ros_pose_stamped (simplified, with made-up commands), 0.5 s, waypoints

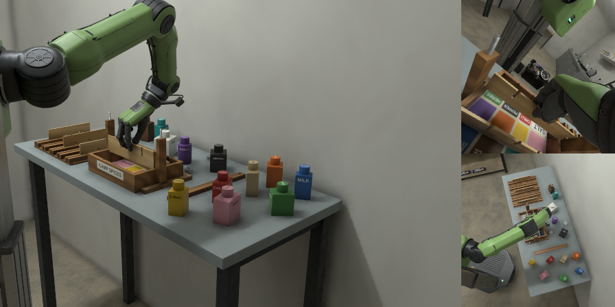R 431 -338 99, 10 15 -98, -55 83 7, 0, tips 14 42 124, 24 53 125, 5 54 124, -10 43 57. Base. Camera -1014 -366 557, 93 -18 -32, -18 -98 4
pose: {position: {x: 0.4315, y: -0.3381, z: 0.0994}, orientation: {x: -0.286, y: 0.954, z: 0.059, w: 0.069}}
gripper: {position: 0.0000}
thumb: {thumb_x: 0.0144, thumb_y: 0.0417, thumb_z: 0.1242}
index: {index_x: 0.0238, index_y: 0.0533, index_z: 0.1254}
middle: {middle_x: 0.0049, middle_y: 0.0544, middle_z: 0.1245}
ring: {ring_x: -0.0103, ring_y: 0.0433, ring_z: 0.0566}
base: {forward: 0.0000, left: 0.0000, turn_left: 0.000}

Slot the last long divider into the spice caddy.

pose: {position: {x: 0.4310, y: -0.3380, z: 0.0705}, orientation: {x: -0.286, y: 0.954, z: 0.061, w: 0.069}}
thumb: {thumb_x: 0.0207, thumb_y: 0.0807, thumb_z: 0.1006}
index: {index_x: 0.0186, index_y: 0.0333, index_z: 0.1151}
middle: {middle_x: 0.0051, middle_y: 0.0353, middle_z: 0.1126}
ring: {ring_x: -0.0103, ring_y: 0.0432, ring_z: 0.0556}
base: {forward: -0.0007, left: 0.0000, turn_left: 0.000}
